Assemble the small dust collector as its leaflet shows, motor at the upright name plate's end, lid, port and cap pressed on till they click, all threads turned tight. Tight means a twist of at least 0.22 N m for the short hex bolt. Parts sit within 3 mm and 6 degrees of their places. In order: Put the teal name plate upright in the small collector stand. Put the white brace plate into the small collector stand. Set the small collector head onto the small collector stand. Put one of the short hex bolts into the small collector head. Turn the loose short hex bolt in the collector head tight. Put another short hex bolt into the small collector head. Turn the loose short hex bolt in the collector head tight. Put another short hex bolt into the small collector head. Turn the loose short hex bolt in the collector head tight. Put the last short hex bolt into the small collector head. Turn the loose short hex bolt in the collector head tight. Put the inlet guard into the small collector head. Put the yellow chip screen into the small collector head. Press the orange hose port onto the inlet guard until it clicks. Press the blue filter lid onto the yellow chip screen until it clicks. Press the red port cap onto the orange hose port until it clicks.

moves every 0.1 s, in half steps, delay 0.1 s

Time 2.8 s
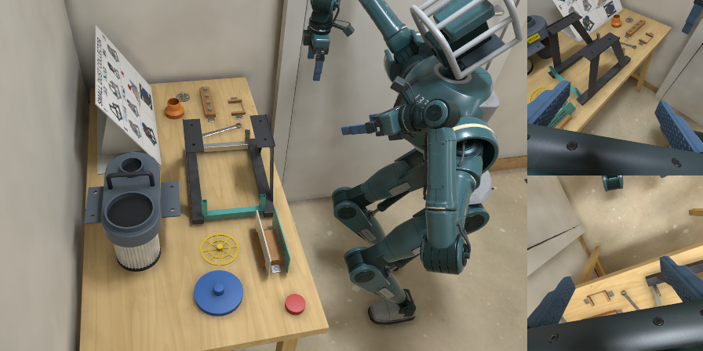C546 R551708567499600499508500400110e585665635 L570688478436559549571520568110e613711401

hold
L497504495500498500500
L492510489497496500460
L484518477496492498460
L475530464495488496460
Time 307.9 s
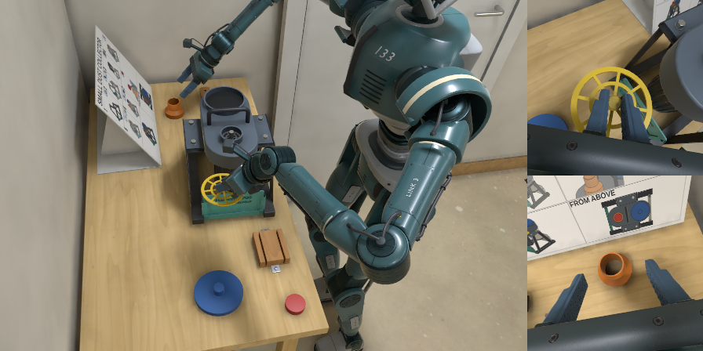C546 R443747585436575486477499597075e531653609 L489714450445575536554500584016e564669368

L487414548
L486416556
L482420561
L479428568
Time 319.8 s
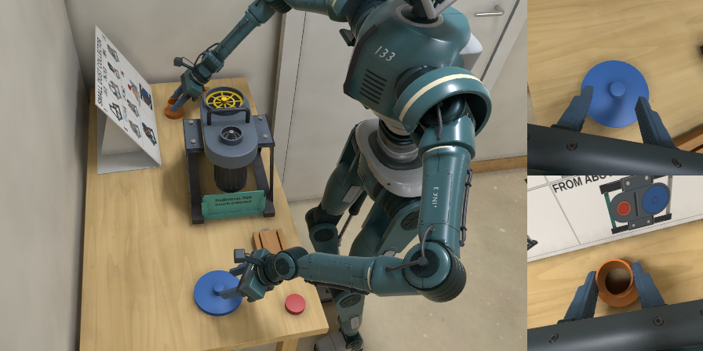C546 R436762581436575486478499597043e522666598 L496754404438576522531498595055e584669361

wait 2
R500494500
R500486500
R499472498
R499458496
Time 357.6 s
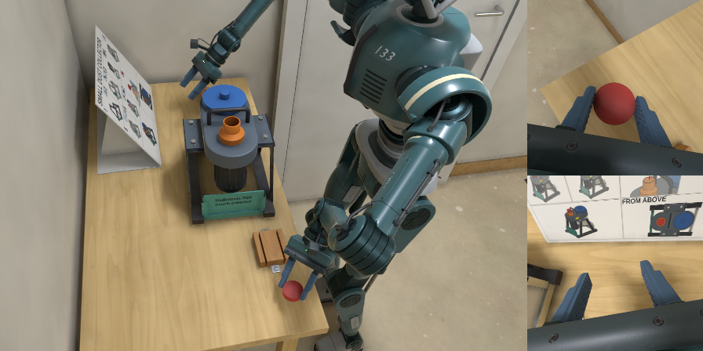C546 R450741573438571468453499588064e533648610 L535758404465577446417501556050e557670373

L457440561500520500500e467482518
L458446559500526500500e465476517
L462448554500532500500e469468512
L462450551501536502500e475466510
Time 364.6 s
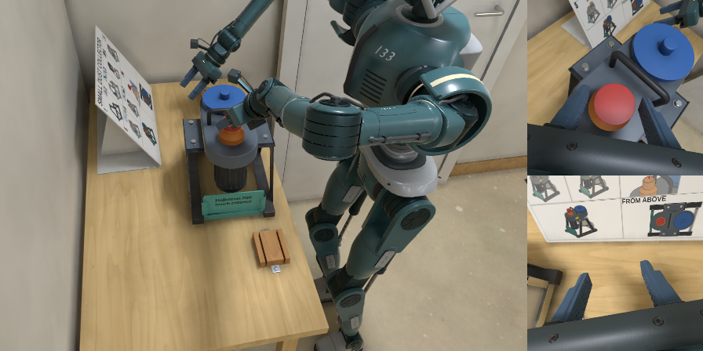C546 R450741573438571468453499588064e533648610 L493698486456575549574500567064e536623394

hold
L500496497
L502490496
L505480494e509478496
L509472489e516470491
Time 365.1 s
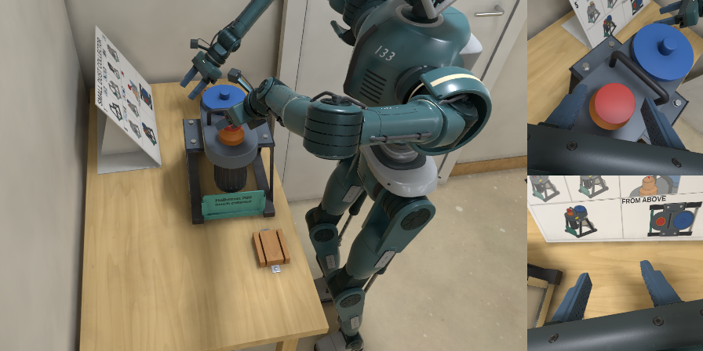C546 R450741573438571468453499588064e533648610 L493697485456576549574500567070e536622393

L512468479e525470483
L514470468e532472473
L515474451e543474460
L518480439e551478455
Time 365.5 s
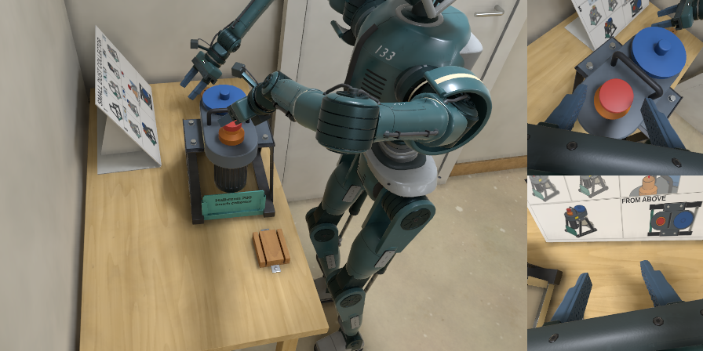C546 R450741573438571468453499588064e533648610 L495690481456576548574500568070e541615389

L520484430e559484449
L520488427e563490447
L519490426500500500500e567510439
L517490423e572534432
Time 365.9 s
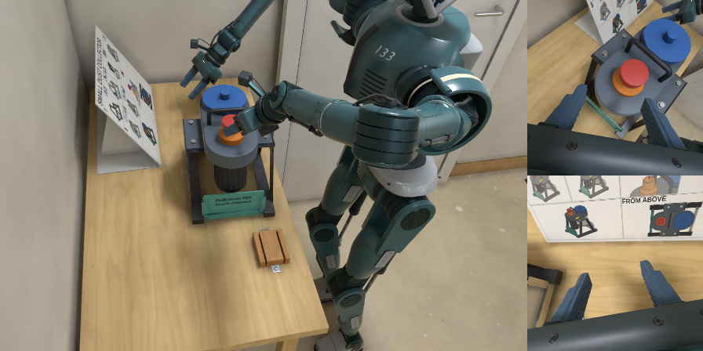C546 R450741573438571468453499588064e533648610 L500686466456576549574499568070e554612378

L519490423e576542437
L519490426
L516490435
L514492446
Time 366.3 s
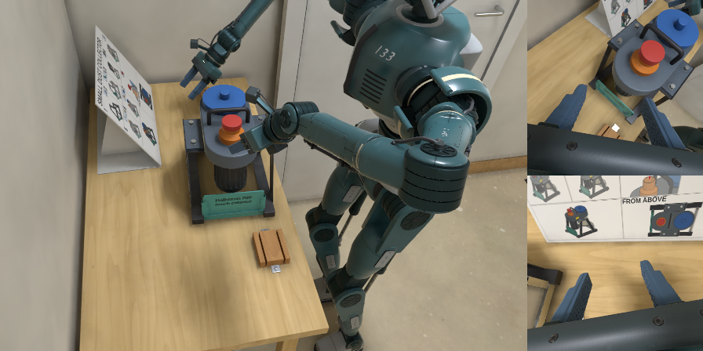C546 R450741573438571468453499588064e533648610 L503684449456575549574499568070e571619365

L510494462e540530480
L506496477e524526486
L502500489
hold
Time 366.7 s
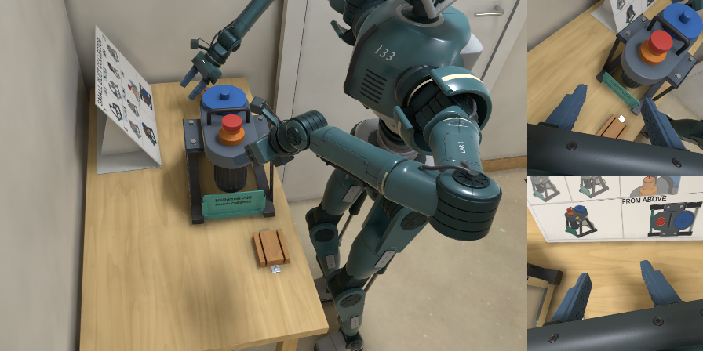C546 R450741573438571468453499588064e533648610 L506682440456575549574499567070e580625360

hold
hold
hold
hold
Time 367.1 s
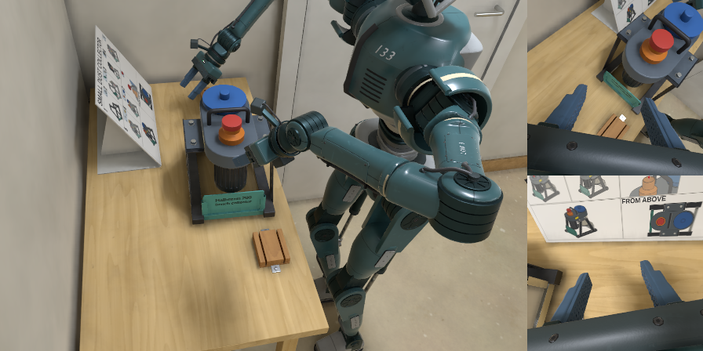C546 R450741573438571468453499588064e533648610 L506682440456576549574499567070e581626359

hold
hold
hold
hold
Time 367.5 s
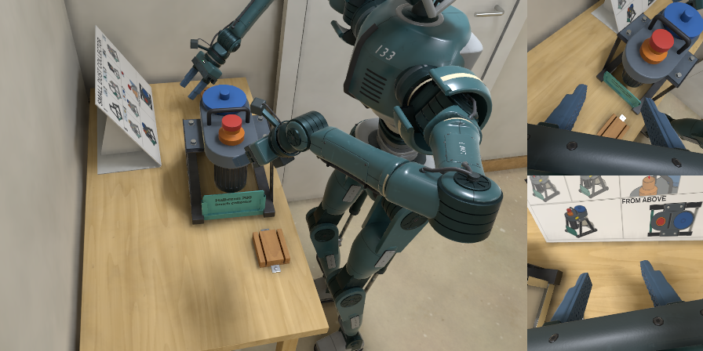C546 R450741573438571468453499588064e533648610 L506682440456576549574500568070e581626359

done
